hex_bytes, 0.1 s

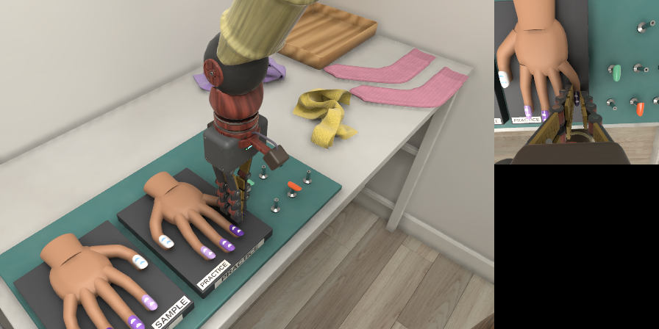R -10 522 451, 0 100 0, 67 0 74, 12. Camera 586, 1 68 73, 100 -2 0

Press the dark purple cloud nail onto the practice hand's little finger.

8078047D1800800800FF3
